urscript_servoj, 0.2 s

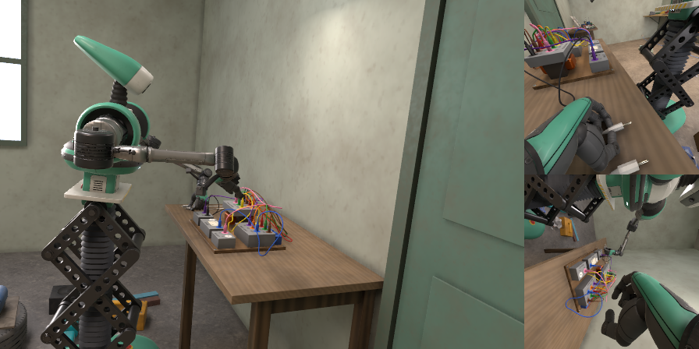R joints -37 87 39 97 -32 73 43, 437 -347 260, 61 40 -68, -46 88 11, 10, tips 17 30 106, 17 65 108, 6 43 74, -10 40 66, -21 39 60. L joints 28 67 -44 63 118 -90 -82, 318 431 -4, -46 -15 -87, -30 95 0, 0, tips 18 -36 105, 19 -56 107, 6 -45 63, -10 -42 57, -22 -42 52. Torso joints 311. Base. Camera 263 -1630 545, 19 97 -16, 98 -18 9
servoj([-0.6404, 1.5106, 0.6801, 1.6968, -0.5638, 1.2701, 0.7483]) # right
rq_move(229) # right
set_thumb([0.017, 0.030, 0.106]) # right
set_index([0.017, 0.065, 0.108]) # right
set_middle([0.006, 0.043, 0.074]) # right
set_ring([-0.010, 0.040, 0.066]) # right
set_little([-0.021, 0.039, 0.060]) # right
servoj([0.4893, 1.1621, -0.7627, 1.1052, 2.0544, -1.5696, -1.4293]) # left
rq_move(255) # left
set_thumb([0.018, -0.036, 0.105]) # left
set_index([0.019, -0.056, 0.107]) # left
set_middle([0.006, -0.045, 0.063]) # left
set_ring([-0.010, -0.042, 0.057]) # left
set_little([-0.022, -0.042, 0.052]) # left
set_torso([0.311])
set_base([0.000, 0.000, 0.0000])

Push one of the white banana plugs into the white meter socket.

servoj([-0.6422, 1.5103, 0.6777, 1.6949, -0.5623, 1.2701, 0.7438]) # right
rq_move(228) # right
set_thumb([0.017, 0.029, 0.106]) # right
set_index([0.017, 0.065, 0.107]) # right
set_middle([0.006, 0.044, 0.074]) # right
set_ring([-0.010, 0.041, 0.065]) # right
set_little([-0.021, 0.039, 0.059]) # right
servoj([0.5231, 1.2162, -0.7984, 1.2081, 2.0502, -1.5495, -1.3540]) # left
set_thumb([0.021, -0.059, 0.090]) # left
set_index([0.023, -0.034, 0.091]) # left
set_ring([-0.010, -0.043, 0.056]) # left
set_little([-0.022, -0.041, 0.051]) # left
set_torso([0.312])
set_base([0.000, 0.000, 0.0002])
